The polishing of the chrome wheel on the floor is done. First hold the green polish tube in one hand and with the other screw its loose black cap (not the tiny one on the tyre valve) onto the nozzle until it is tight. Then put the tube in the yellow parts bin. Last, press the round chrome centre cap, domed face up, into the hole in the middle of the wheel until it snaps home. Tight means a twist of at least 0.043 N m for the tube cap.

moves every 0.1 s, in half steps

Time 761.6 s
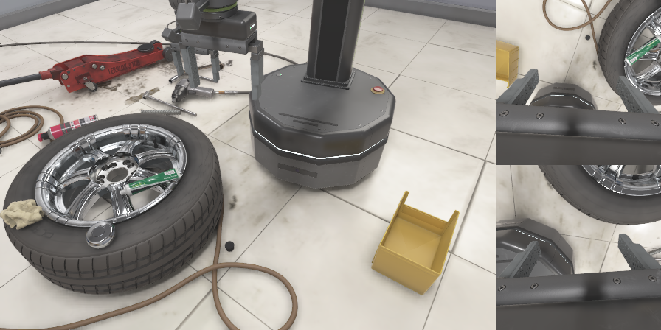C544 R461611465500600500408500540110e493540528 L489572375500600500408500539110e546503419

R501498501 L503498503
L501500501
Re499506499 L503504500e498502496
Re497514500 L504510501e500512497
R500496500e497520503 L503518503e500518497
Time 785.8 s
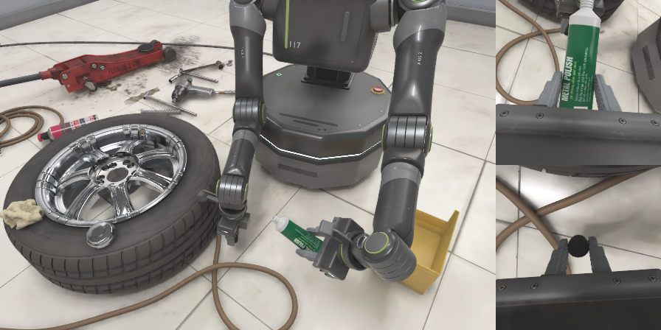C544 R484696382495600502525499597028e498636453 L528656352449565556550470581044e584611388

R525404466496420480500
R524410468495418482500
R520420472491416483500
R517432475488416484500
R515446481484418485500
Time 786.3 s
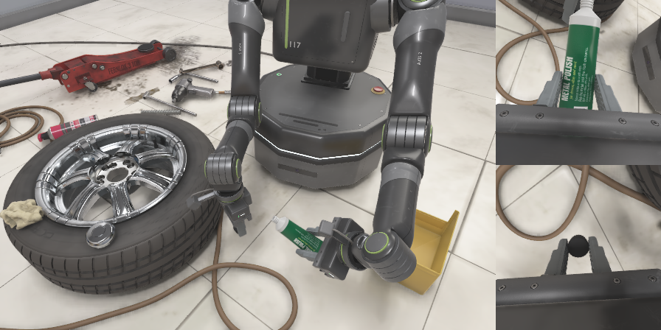C544 R490673373512599498449508585028e494630446 L528656352449565556550470581044e584611388

R513456485479418484500
R511466488478418485500
R509472490475420486500
R511472491474420487500
R510472492471420487500
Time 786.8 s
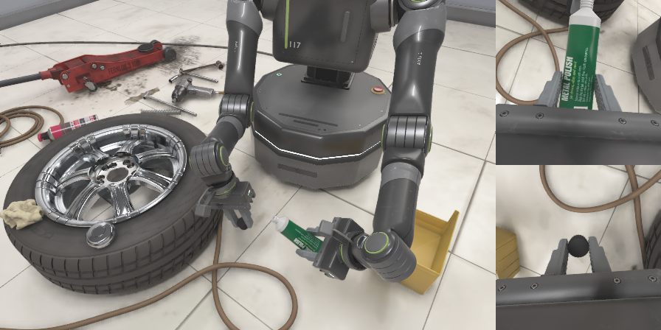C544 R493663370530595493407531521028e488628444 L528656352449565556550470581044e584611388

R510472492468420487500
R508472491466422490500
R509470490461424492500
R511470491457426491500
R508470491454428491500
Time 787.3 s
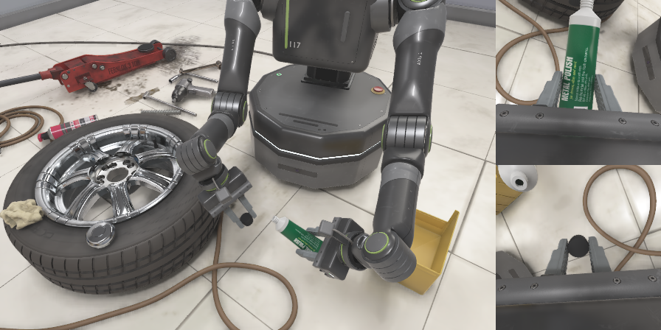C544 R496655367546588489425532442028e483625443 L528656352449565556550470581044e584611388

R508470491454430491500
R511472491451430491500
R510472492450430492500
R508470491446432494500
R509468490442434496500
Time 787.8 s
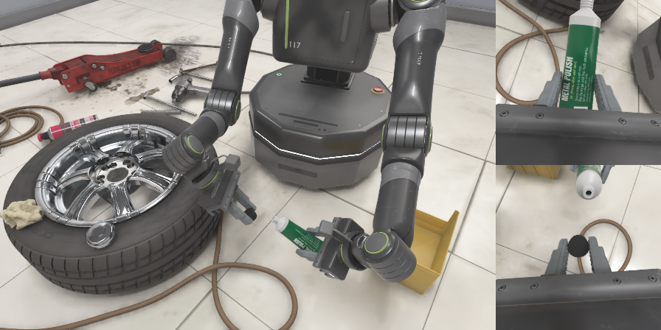C544 R498648364561578486482496402028e479622442 L528656352449565556550470581044e584611388

R508470491439438496500
R508470491439442496500
R508470491437444494500
R511468491435444495500
R510468492436444496500
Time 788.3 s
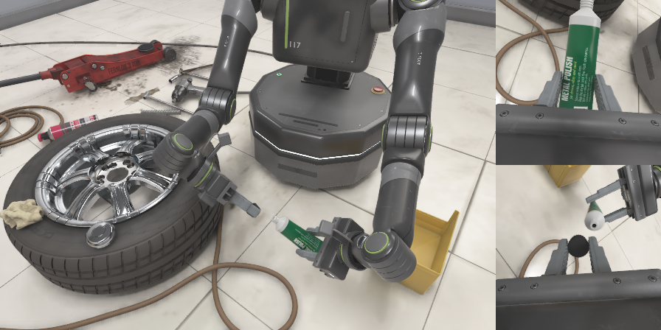C544 R501640362574564482533441426028e476620441 L528656352449565556550470581044e584611388

R508470494439448496500
R506478497452458497500
R504484498464472497500
R503490500480486498500
hold
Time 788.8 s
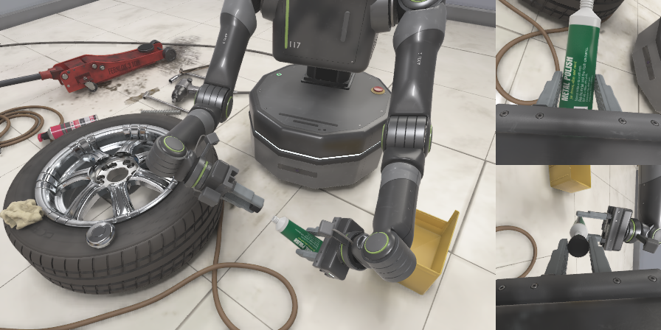C544 R502634360582555484549418469028e474617439 L528656352449565556550470581044e584611388

R500498500
hold
R503500500
R514510497499498501500
R528520493497498503500
R532522491 L500498503
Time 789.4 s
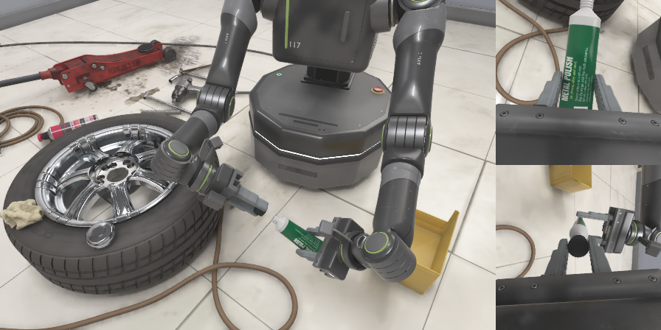C544 R505637359582556484550419470028e476617438 L528656352449565556550470581044e584611388

R529520492
R522514493
R514508497
R513508498
R514508497501502499500
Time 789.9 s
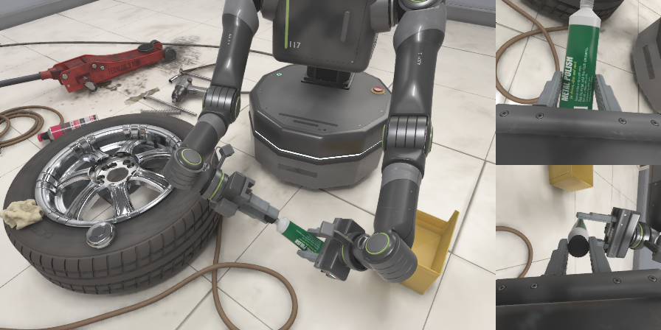C544 R510641357581556484550419471028e479617437 L528657351449566556549469581044e585611388

R513506498517512494500
R511504499533524487500
R511504499549536482500
R510504501561546477500
R510502501564550474500
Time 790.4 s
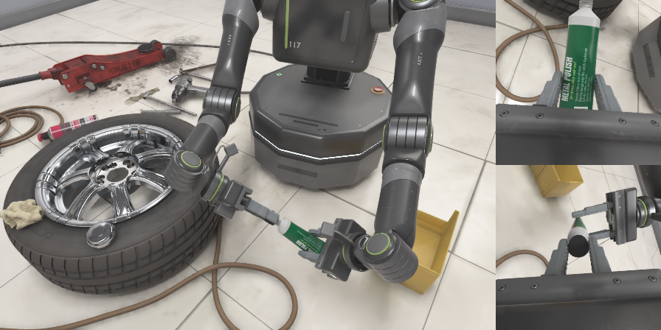C544 R511641357583552481528431433028e479619439 L529657351450566556550469581044e585611388

R510502501564550474500
R504500501565548476500
R504500501565548476500
R504500501565548476500
R503500500565548476500
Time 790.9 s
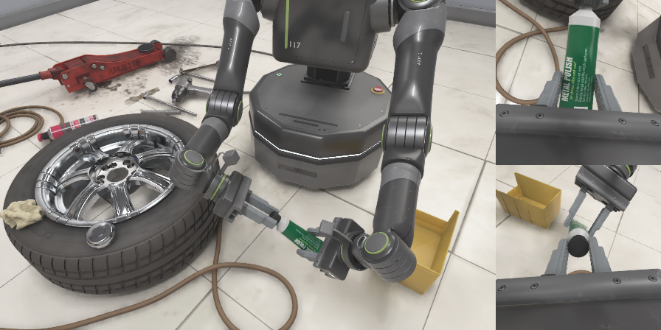C544 R512641357584547472477484404028e481625443 L528656352450566556551470581044e584611388

R503498500565548476500
R503498500565550476500
R503500500565550476500
R503500500565548476500
R503500500565548476500
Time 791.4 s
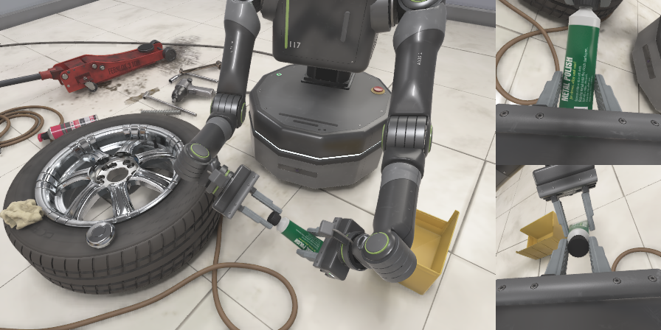C544 R512641356579549464441548435028e483629447 L528656352449566556551470581044e584611388

R503500500565550476500
R503500500565550476500
R501500501564548477500
R501500501564550477500
R501500501565550476500
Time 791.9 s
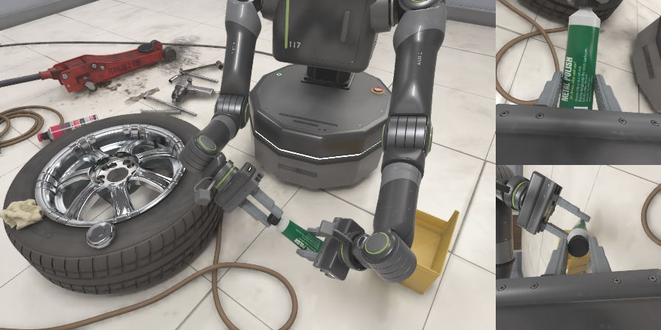C544 R512641356573556460442581507028e485630448 L528656352449565556551470581044e584611388

R504500501565548476500
R504500501565548476500
R503500500565550476500
R501500501565548476500
R503500503565548476500
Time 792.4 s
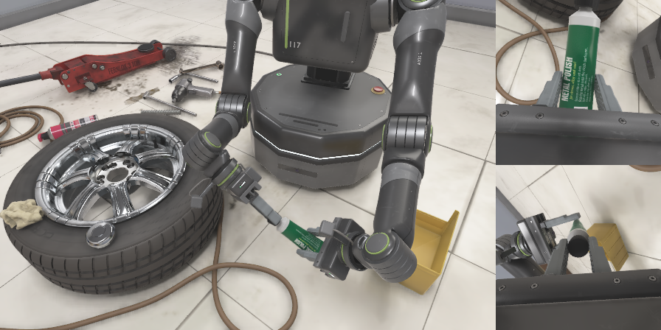C544 R512642356569563464479564574028e486628445 L528656352449565556551470581044e584611388

R503500503565550476500
R503500503565548476500
R501500501565548476500
R501500501567550477500
R503500503565550476500
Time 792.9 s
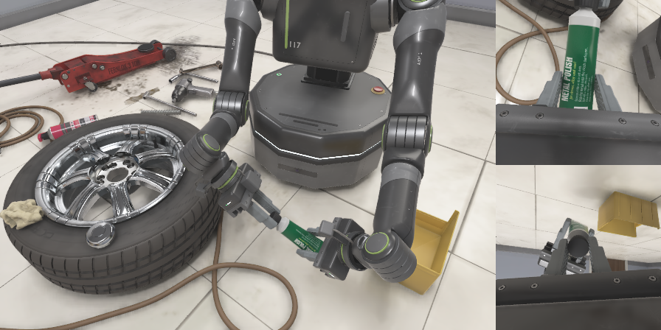C544 R512642356569568474530506595028e485623441 L528656352449566556550470581044e584611388

R504500501565548476500
R504500501565548476500
R503498503565550476500
R503498503564548477500
R501498501554540482500
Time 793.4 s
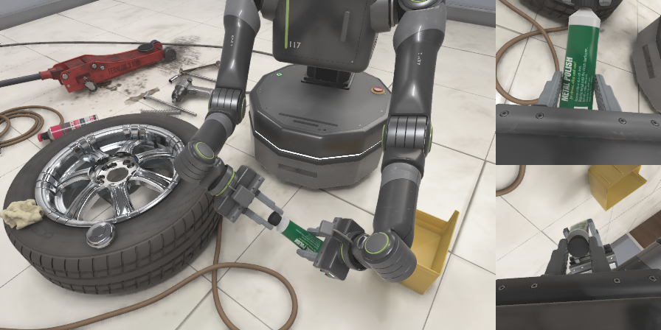C544 R512642357574565482561445557028e483619437 L528656352449566556551470581044e584611388

R503498500540532485500
R503500500522518490500
R501500501508506497500
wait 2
R504500501500500500510
hold
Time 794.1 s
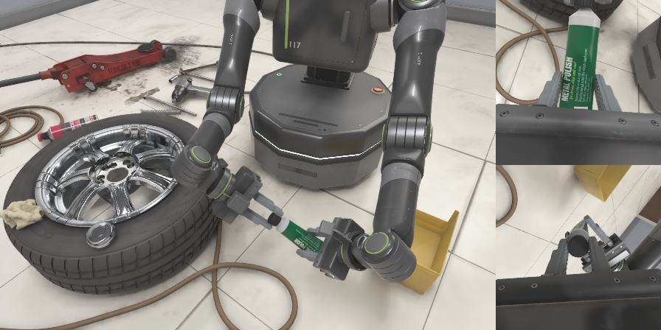C544 R512642357576563484564431535028e482617437 L528656352449566556550470581044e584611388

hold
hold
R501498501
hold
R499498501496498502500
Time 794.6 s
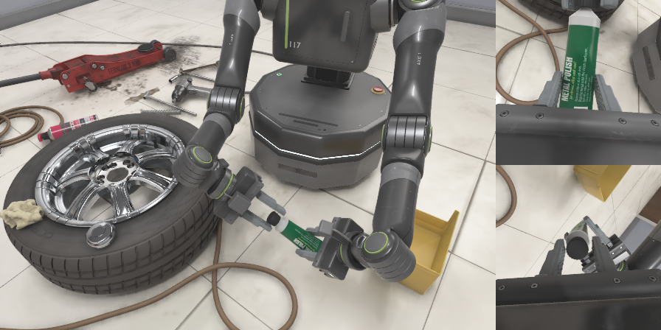C544 R512642357576563484564432535038e482618437 L527656352449565556550470581044e584611388

R496496502482488505500
R494494503465476512500
R497496503448464518500
R500498503437456521500
R500498500434452521500
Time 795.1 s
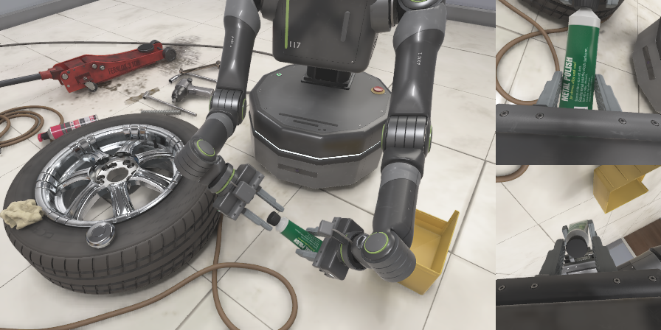C544 R512642357572566479554466577038e483620439 L527656352449565556550470581044e584611388

R500498500434452521500
R500500500434452521500
R499498501434450521500
R501498501433450520500
R501498501433450520500
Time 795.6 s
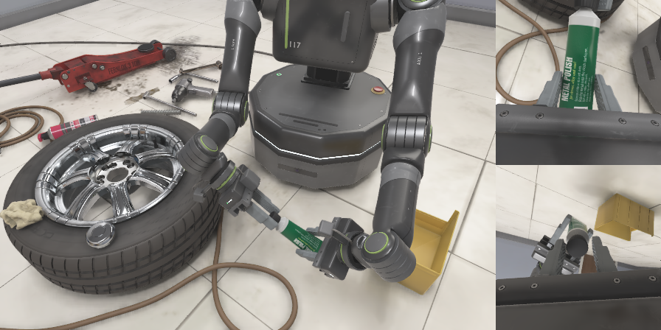C544 R512642357571564471511531594038e485624442 L528656352449565556550470581044e584611388

R500498500434450521500
R500498500434450521500
R500498500434450521500
R500498503436450523500
R500498503436450523500
